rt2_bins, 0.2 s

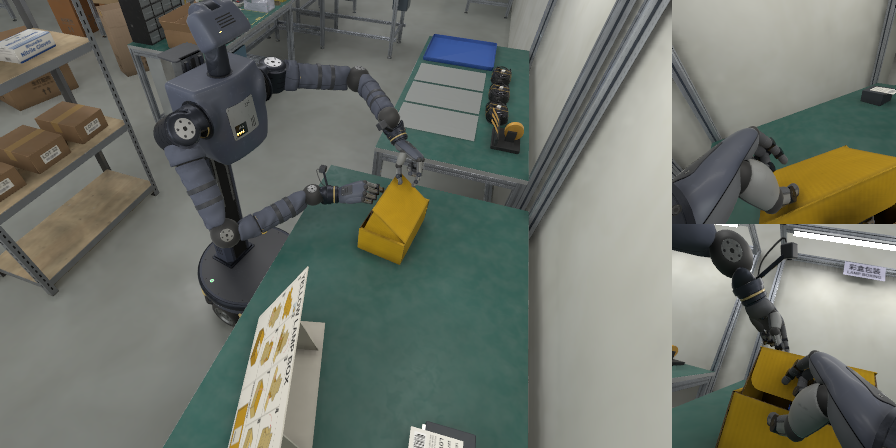R 586 107 916, 60 61 -52, 63 3 77, 28, tips 15 17 124, 15 76 125, 6 43 74, -10 40 66, -21 39 60. L 674 142 989, 18 -49 -85, -98 -6 -18, 18, tips 15 -23 125, 15 -70 126, 7 -43 74, -10 -41 66, -21 -39 59. Base. Camera 960 -815 1797, -35 60 -72, 85 52 2

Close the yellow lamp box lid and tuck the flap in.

0 125 128 120 128 143 128 181 128 128 128 128 128 128 128 128 128 128 128 128 128 128 128 120 128 118 128 128 128 206 128 128 128 128 128 128 128 128 128 128 128 128 128 128 128 128 128 128
